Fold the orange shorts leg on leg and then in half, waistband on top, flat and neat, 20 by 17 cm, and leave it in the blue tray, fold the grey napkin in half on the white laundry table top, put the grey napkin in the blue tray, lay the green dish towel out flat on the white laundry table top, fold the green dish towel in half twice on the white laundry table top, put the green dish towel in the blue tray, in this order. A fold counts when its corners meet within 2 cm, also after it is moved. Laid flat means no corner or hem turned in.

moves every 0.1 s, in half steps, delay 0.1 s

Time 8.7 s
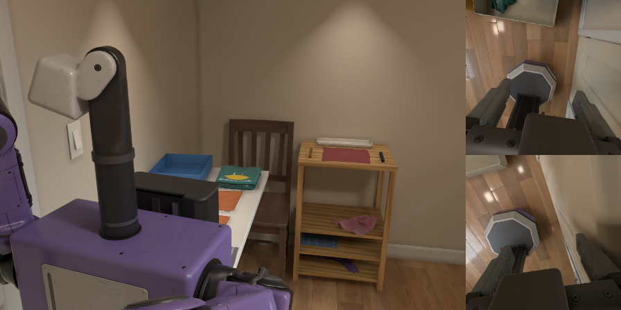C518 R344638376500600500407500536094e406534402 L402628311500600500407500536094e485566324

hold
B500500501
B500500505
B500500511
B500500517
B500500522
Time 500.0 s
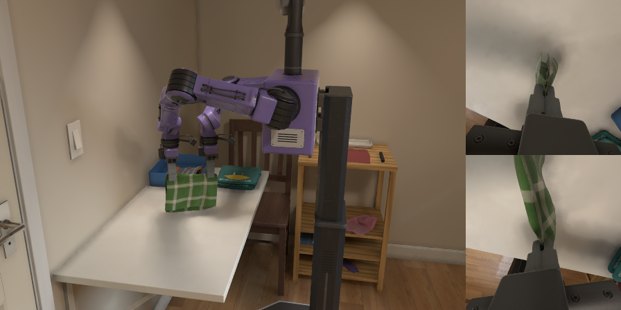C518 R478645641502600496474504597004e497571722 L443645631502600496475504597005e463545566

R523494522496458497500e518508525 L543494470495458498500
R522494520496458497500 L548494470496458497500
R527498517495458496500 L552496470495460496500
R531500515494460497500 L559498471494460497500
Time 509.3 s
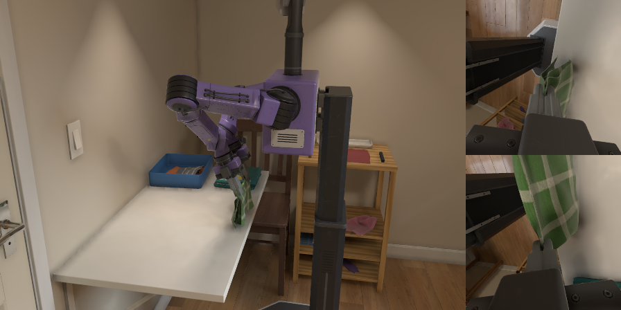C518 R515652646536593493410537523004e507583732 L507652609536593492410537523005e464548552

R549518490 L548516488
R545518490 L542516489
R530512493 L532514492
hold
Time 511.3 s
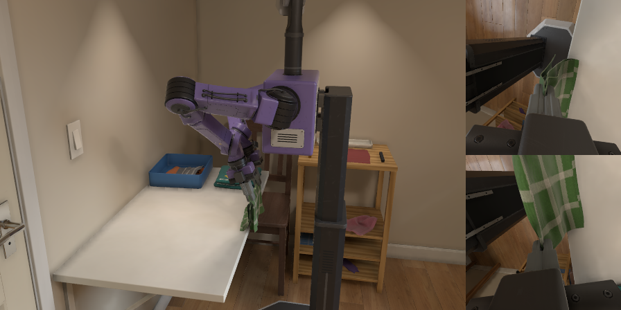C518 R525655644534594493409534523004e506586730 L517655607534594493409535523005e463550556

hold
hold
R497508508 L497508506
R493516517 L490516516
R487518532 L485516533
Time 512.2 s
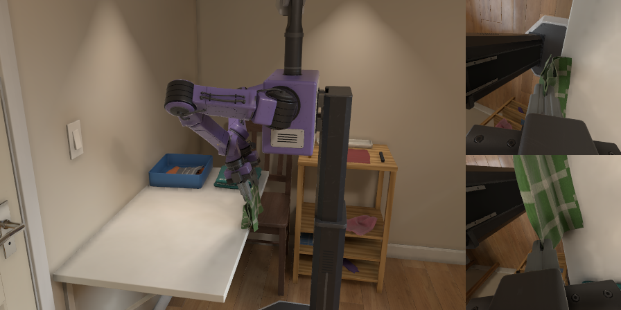C518 R522658650534594493409534523004e511585735 L514657614534594493409535523005e462553562

R477498555 L476498553
R474498545 L476498544
R476496535 L476498535
R483498523 L483498520
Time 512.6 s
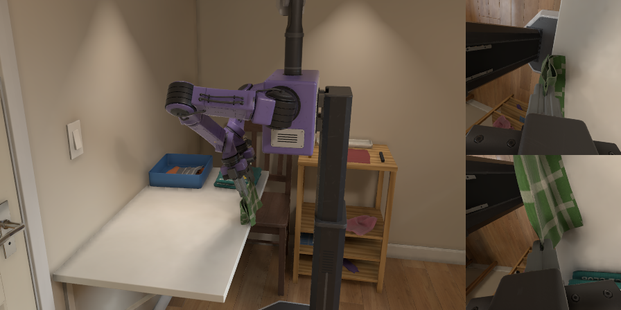C518 R519657660534594493409534523004e518582742 L511657623534594493409535523005e462555567

L491498509
R499500503
hold
hold
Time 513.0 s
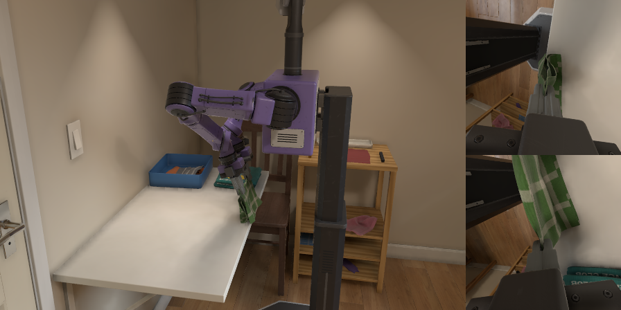C518 R516657663534594493409534523004e519581744 L508657626534594493409535523005e462555568

R503478489e494496497 L502478487
R508458476500500496500e482488491 L505458475498500496500
R505444459498498492500e466484479 L505444459498500492500
R503448449497500486500e456486469 L504448448495500487500
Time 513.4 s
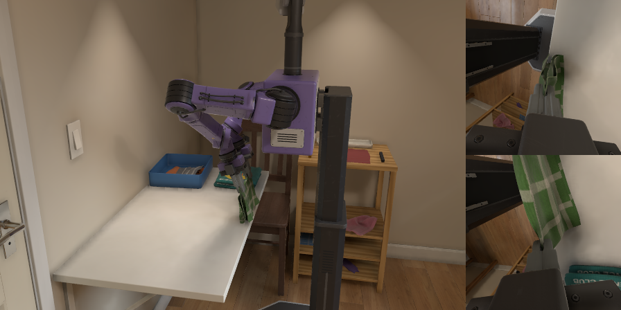C518 R517653661535594493409535523004e518580743 L509653624535593493409536523005e462553566

R495466444497500481500e453496462 L498466445495500482500
R487486450496500480500e460512458 L489486449493500479500
R480508463494500476500e470520464 L480508463493500474500
R477522478493500474500e481528469 L474522477494500471500
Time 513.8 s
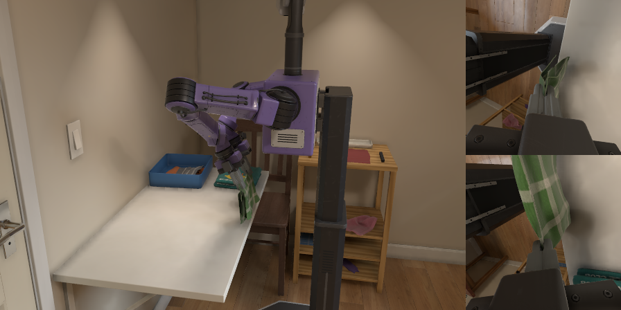C518 R516647651544589491413545522004e511579737 L508647615544589491414545522005e463550555

R470532491494500471500 L469532489494500471500
R463536499493500470500 L463536499494500471500
R455536505493500470500 L454536504492500472500
R448536509494500471500 L448536509492500472500
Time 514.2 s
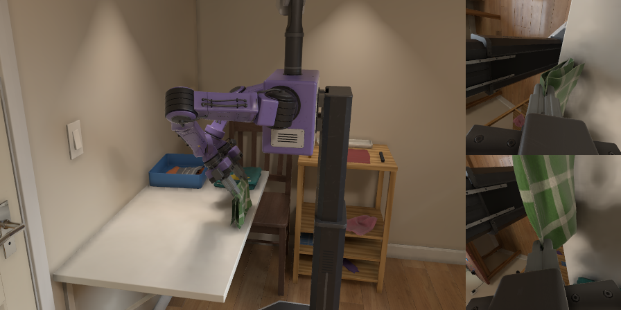C518 R511653650559580488422560520004e507584732 L503653613559580488423560520005e463557553

R439538514493500474500 L439538512493500474500
R431544516494500476500e481530456 L431542516494500476500
R428556518496500480500e482538448 L427554516496500480500
R425566517497500481500e483544437 L427566516497500481500
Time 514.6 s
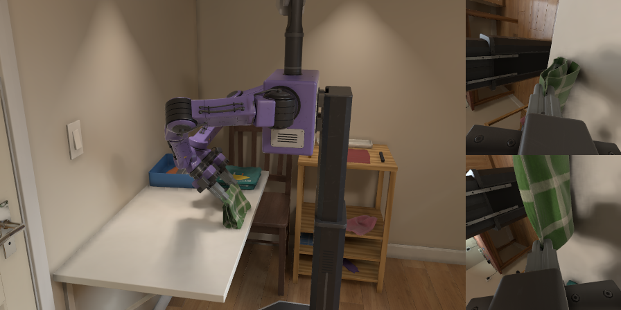C518 R500659652571569485433572517004e504588726 L492659615570569484433572517005e462566559

R425576517497500486500 L427576516497500486500
R427578516498500488500 L427578516498500488500
R433574515498500492500 L431574514497500490500
R440564516500500496500 L439564514
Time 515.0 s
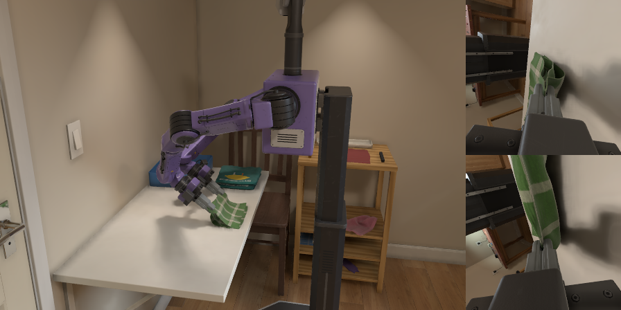C518 R488672655577562484440579516004e501595713 L480672618577562484440579516005e463578571

R456546512 L457546509
R472528508 L471528506
R482518505 L483516502
R488512502 L486512503500500500500
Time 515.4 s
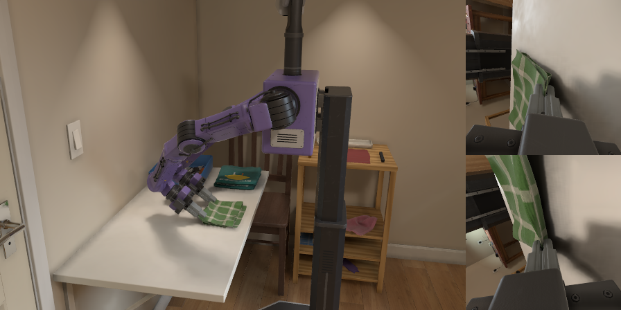C518 R480679656578560483442580516004e499600700 L472679620578560483442580515005e467588580

R492508502500500500500
R495504503
hold
hold
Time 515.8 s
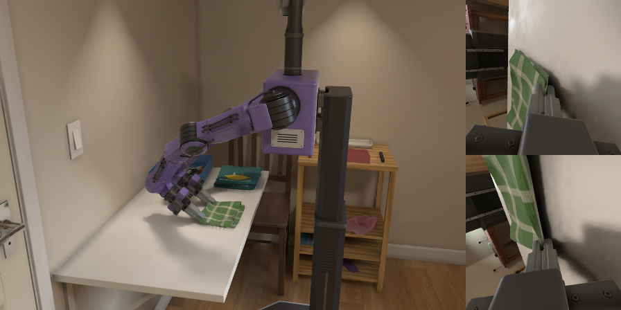C518 R479681657578560483442580515004e499601697 L471681620578560483442580515005e468590583

R500500500
L499500498
hold
R500500500500500500506 L499500498500500500510
R502498499498498501500 L504498498498500501505
R504496500496498502516 L505496497497500499510
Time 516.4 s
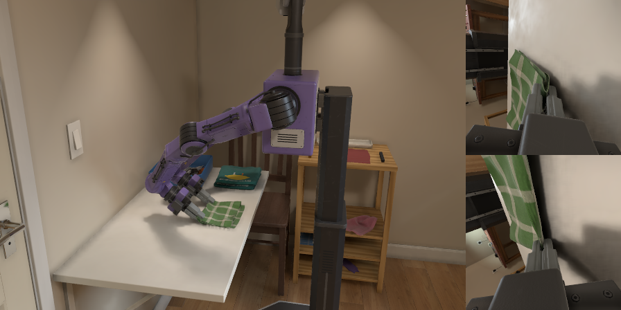C518 R479681657578560483442580516004e499601697 L471680620578560483442580515013e468590583

R506494499 L506496499497498499500
R503494501496498502517 L502498499498498501504
R494496501499498503500 L494500501498498505500
R482500505501498506500 L484500504501500506500
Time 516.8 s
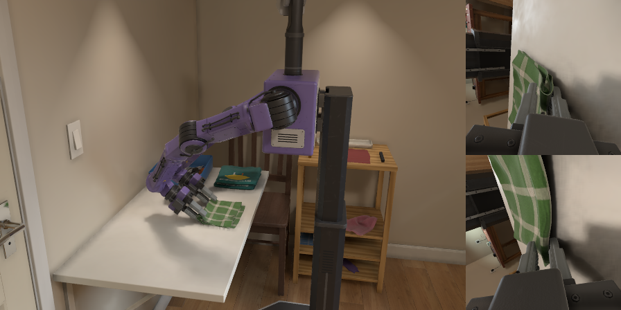C518 R480679657578561483441580513021e499600699 L472679620578560483441580513021e468589582

R475500504502500508500 L476500506502500508500
R473500505501500511500 L472498508504500512500
R475496504504500516500 L476496506505500518500
R478494505505500522503e502482538 L478494505506500524503
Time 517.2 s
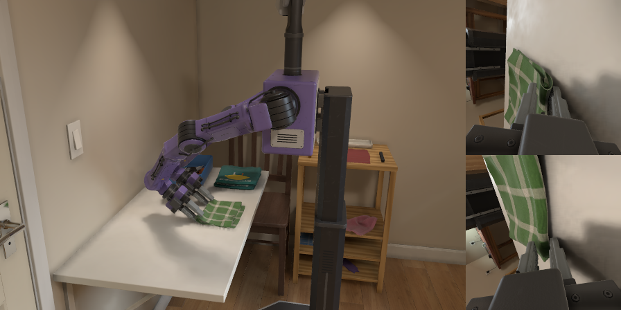C518 R476679657575564484437577514021e498600699 L468679621575564484437577514021e467588582

R478492505506500529500e501480549 L478492505505500527500
R481488503507500530503e505476556 L481488503507500530503
R490476503507500535500 L488474502507500535500
R498462501509500538503 L498462501509500538503
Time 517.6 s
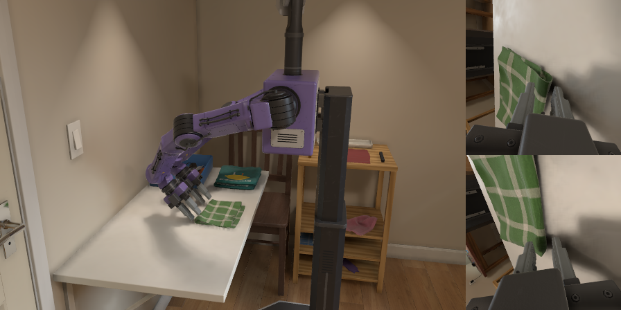C518 R472678658563576487426565516027e498596706 L464678621564576486426565517027e464582577

R506452499509500543500 L506452499509500543500e484410439
R512452496510504540504 L512452498512504539503e491414444
R517462498511516530500 L516462496514516531500e494432463
R522474500513530520503 L520476494515528519503
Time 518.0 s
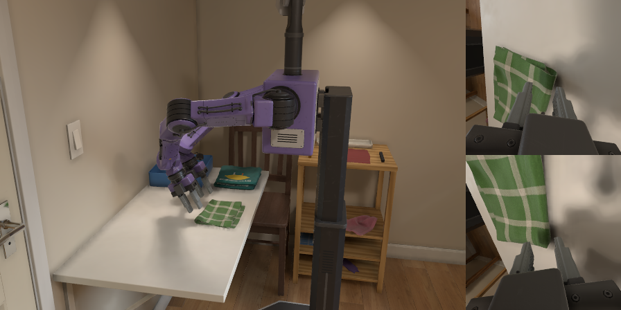C518 R473670658543590491413544521034e500588719 L465670621543590490413544521033e461568567

R523484501514538513500 L520486494515538515500
R522486500515542512503e514480531 L521488493515542512504
R523488501515542512500 L521488493515544512500
R523486501515542512504 L522488491515542512503
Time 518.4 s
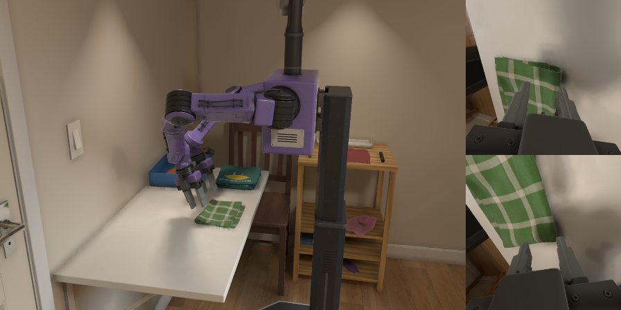C518 R477667658532594491416533543040e503582726 L468668620532594491416533543040e461561563

R523486501515542512500 L520488492515542512500
R522486502515542512503 L521488493515542512503
R522486504515542512500e506478515 L520488494515542512500
R522486504515542512503e506478515 L521490493515542512504
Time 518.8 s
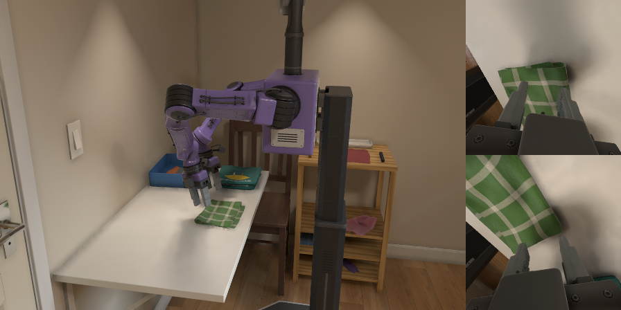C518 R481665658523597493427522565047e504578730 L472666619523597493428522565046e462556561

R524484503515542512500e503480510 L521488493515542512500
R524486503515544510500e500480504 L524490494513542511500
R529494499511544508500e503488505 L529496494510544511500
R531504495508544507500 L532506492506544508500
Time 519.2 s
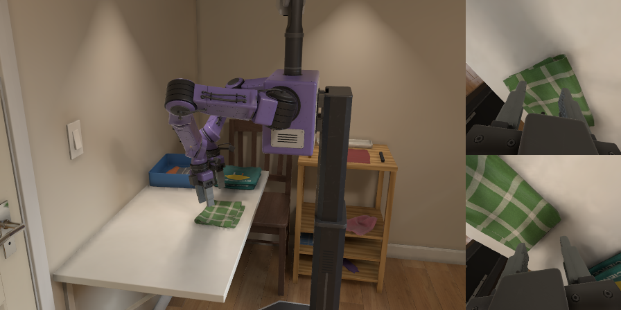C518 R485663659514599497445511583050e505575732 L476664618515599497445511583050e463552559

R535508493505544506500 L537512492505544506500
R534510491505544506500 L537512492505544506500
R534510491504544507500 L538512491505544506500
R534510491504544507500e503508501 L538512491505544506500
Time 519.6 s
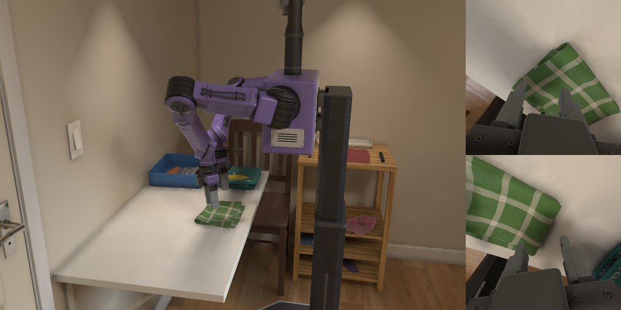C518 R490664658510599497468506595050e505573733 L482665616509600497468506595050e463550561

R537510492504544507500 L538512491504544507500
R535508493505544506500 L537512492504542507500
R535510493505544506500 L537510492504544507500
R535510493505544504500 L537512492505544504500
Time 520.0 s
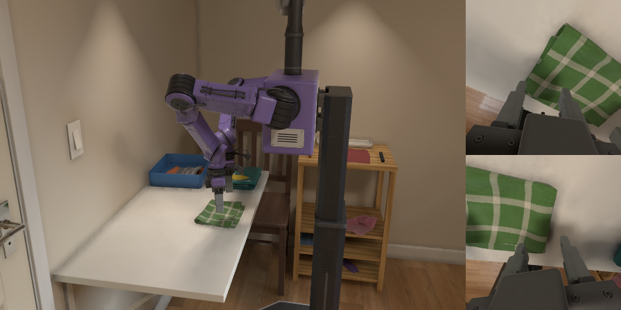C518 R496666656505600498494502600050e505574733 L488668615505600498494503600050e463550565

R535510493503544505500e500514496 L537512492505544506500
R530508493503540505500e501516497 L535510493503538505500
R522504495503526505500 L524506494502526504500
hold
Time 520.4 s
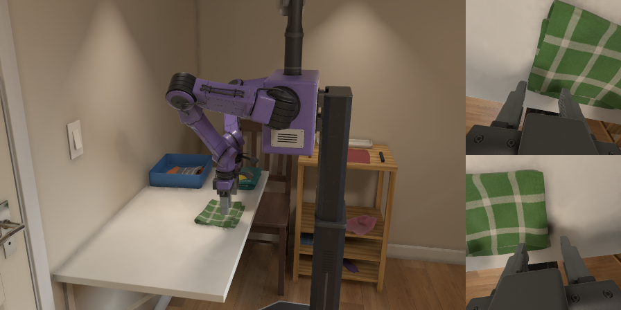C518 R502667655501600499518500598050e505576732 L494670613501600500518500598050e463549570

hold
hold
R503506496499500498497 L506528508
R506512495 L510550515
